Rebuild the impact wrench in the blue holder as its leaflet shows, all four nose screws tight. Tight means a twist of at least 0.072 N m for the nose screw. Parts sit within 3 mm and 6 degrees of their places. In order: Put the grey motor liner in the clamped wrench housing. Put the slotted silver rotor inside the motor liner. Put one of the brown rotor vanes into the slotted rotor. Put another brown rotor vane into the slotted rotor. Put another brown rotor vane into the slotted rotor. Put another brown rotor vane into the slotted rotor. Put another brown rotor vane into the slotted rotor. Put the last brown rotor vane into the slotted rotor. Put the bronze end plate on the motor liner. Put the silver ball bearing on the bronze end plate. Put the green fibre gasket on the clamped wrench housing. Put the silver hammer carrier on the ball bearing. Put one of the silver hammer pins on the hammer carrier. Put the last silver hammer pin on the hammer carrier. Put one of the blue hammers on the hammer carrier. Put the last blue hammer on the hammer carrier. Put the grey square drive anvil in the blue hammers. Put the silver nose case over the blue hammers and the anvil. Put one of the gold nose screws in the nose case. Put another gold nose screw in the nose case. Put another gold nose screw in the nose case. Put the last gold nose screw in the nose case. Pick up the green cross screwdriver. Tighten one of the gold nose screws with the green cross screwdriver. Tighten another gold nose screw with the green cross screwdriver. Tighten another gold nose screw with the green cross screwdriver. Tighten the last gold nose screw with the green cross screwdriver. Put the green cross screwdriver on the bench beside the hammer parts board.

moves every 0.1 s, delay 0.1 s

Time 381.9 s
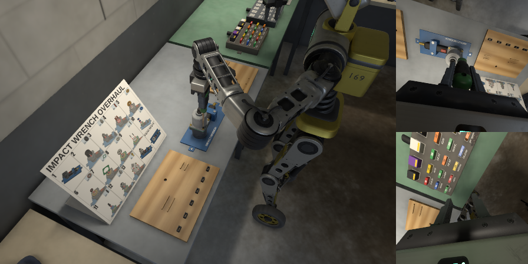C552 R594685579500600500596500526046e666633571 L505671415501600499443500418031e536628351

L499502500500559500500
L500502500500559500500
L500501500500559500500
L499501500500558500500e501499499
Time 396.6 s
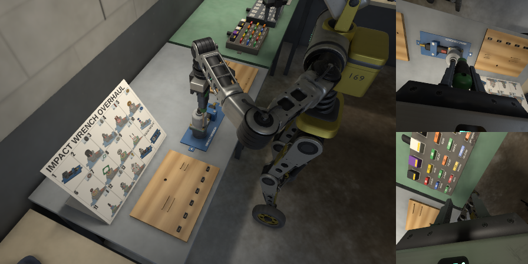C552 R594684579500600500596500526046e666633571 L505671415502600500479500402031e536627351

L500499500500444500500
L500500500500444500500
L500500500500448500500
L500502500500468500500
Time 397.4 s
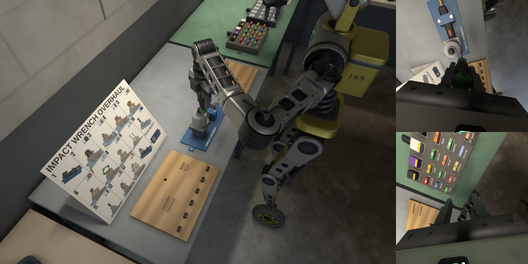C552 R594684579500600500596500526046e666633571 L505671415501600501546500411031e536627351

L500501500500555500500e500498500
L500501500500558500500
L500501500500559500500
L500501500500559500500
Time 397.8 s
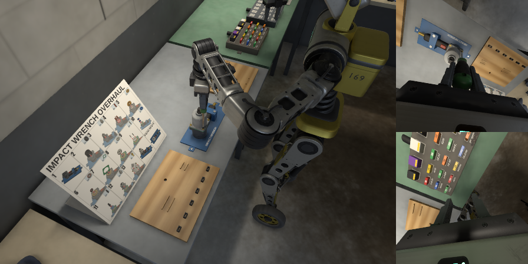C552 R594684579500600500596500526046e666633571 L505671415501600499462500408031e536627351

L500501500500559500500
L500501500500558500500
L500502500500558500500e501499499
L499501500500559500500
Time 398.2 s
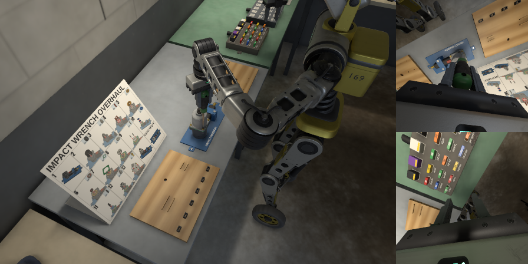C552 R594685579500600500596500526046e666633571 L505671415500600498408500461031e536628351

L499501500500559499500
L499501500500558499500
L500501500500558500500
L500501500500559500500e502498498
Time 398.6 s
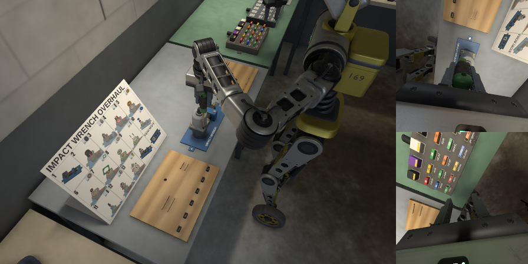C552 R594684579500600500596500526046e666633571 L505671415500600498418501558031e535628351

L500501500500559500500
L500501500500558500500
L500501500500558500500
L499501500500558499500
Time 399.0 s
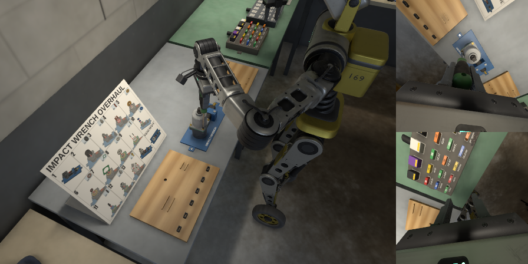C552 R594684579500600500596500526046e666634571 L505671415498600499494501600031e536628351

L499501500500559499500
L500501500500559500500e502498498
L500501500500554500500
L500501500500533500500
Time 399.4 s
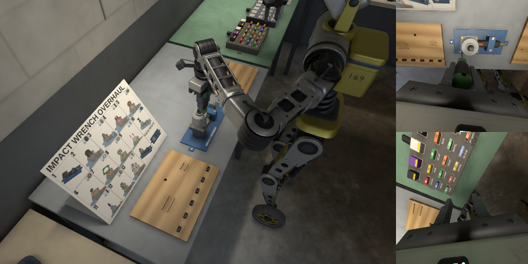C552 R594684579500600500596500526046e666633571 L505671415499600500573501568031e536628351

L500501500500511500500
L500501500500502500500
hold
hold
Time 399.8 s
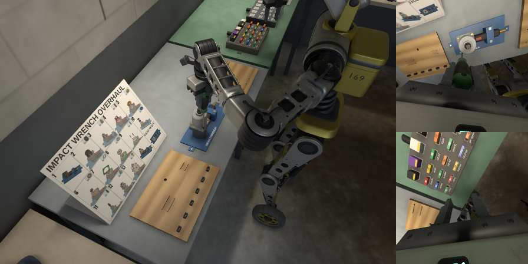C552 R594684579500600500596500526046e666633571 L505671415499600500580501560031e536628351

L500499500500497500500
L500497500501490500500
L500497500501471500500
L500498500500453500500
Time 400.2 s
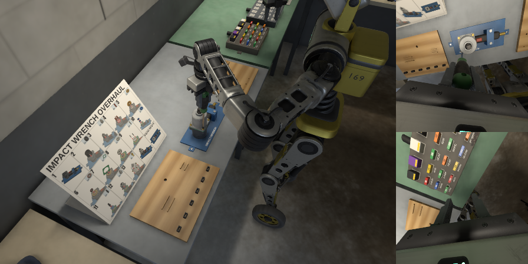C552 R594684579500600500596500526046e666633571 L505671415499600501565500576031e536628350

L500499500500446500500
L499500500500444500500
L500500499500444500500e499497502
L500500500500444500500
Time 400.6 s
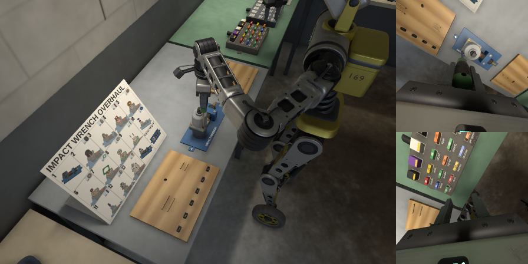C552 R594684579500600500596500526046e666633571 L504671415499600500497500600031e536629351

L500500500500444500500
L500500500500444500500
L500499500500444501500
L501499500500444500500e500495501
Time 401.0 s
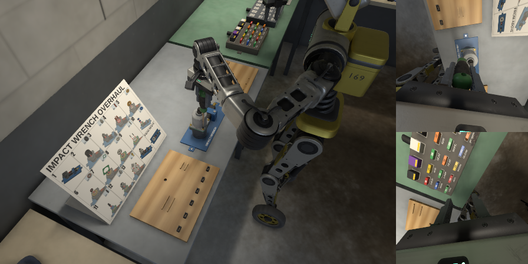C552 R594684579500600500596500526046e666633571 L504671415499600498416500554031e536628351

L501500500500444500500
L500500500500444500500
L500500500500444500500
L500500500500444500500
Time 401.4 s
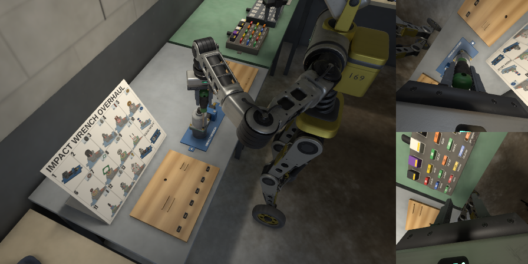C552 R594684579500600500596500526046e666633571 L505671415501600498404500471031e536627351

L500500500500444500500
L500500500500444500500
L500499500500444500500e502497498
L500499500500444500500
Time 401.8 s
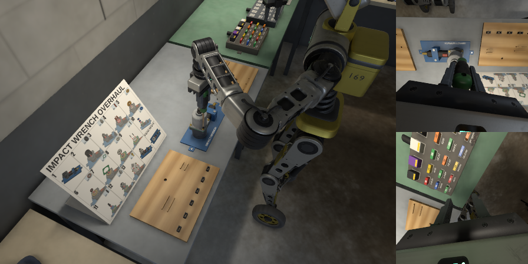C552 R594685579500600500596500526046e666633571 L505671415502600500459501409031e536627351

L500499500500444500500
L500500500500444500500
L500500500499444500500
L500501500499448500500e501497499
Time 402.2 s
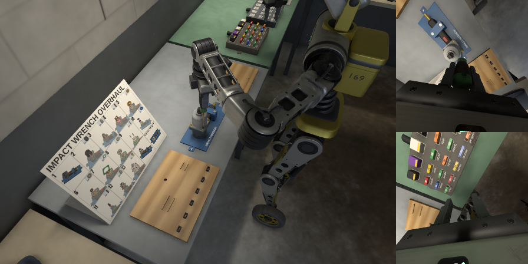C552 R594684579500600500596500526046e666633571 L505671415501600501543500410031e536627351

L500502501500467500500
L500503501500491500500
L500503500500512500500
L500502500501528500500
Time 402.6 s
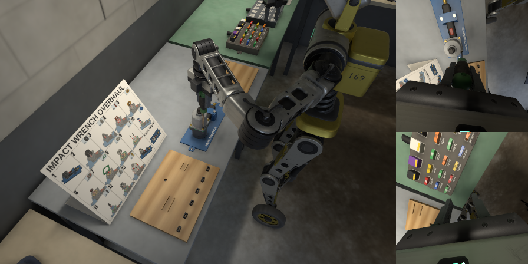C552 R594684579500600500596500526046e666633571 L505671415501600501560500420031e536626351

L500501500500541500500
L500501500500549500500
L500501500500552500500
L500501500501553500500
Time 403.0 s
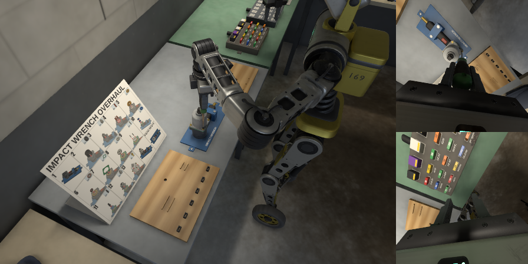C552 R594685579500600500596500526046e666633571 L505671415501600500495500400031e536627351

L500501500501553500500e500498501
L500501500500553500500
L500501500500553500500
L500501500500553500500
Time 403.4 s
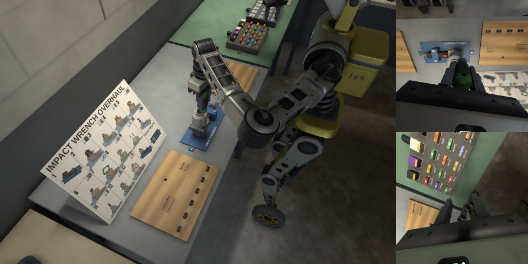C552 R594685579500600500596500526046e666633571 L505671415501600499424500435031e536627351

L500501500500553500500
L500501500500553500500
L499501500500553500500e501499499
L499501500500553499500
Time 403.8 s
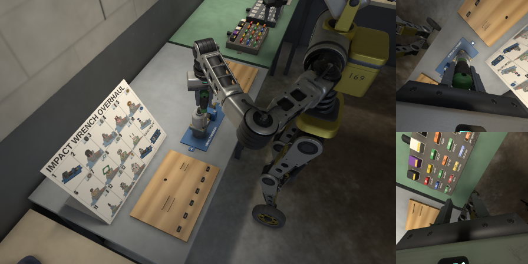C552 R594684579500600500596500526046e666633571 L505672415500600498400500501031e536628351

L499501500500553499500
L500501500500553500500
L500501500501553500500
L500501500500553500500e502498498
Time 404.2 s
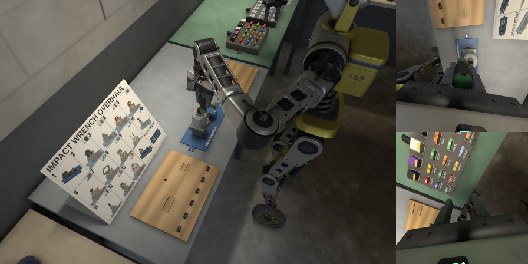C552 R594684579500600500596500526046e666633571 L505672415499600499440500580031e536628351

L500501500500553500500
L500501500500553500500
L500502500500553500500
L499502500500550500500
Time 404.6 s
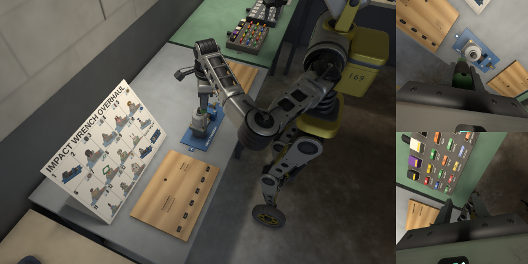C552 R594684579500600500596500526046e666633571 L505672415498600500516501599031e536628351

L499502500500532500500
hold
hold
L500501500500501500500
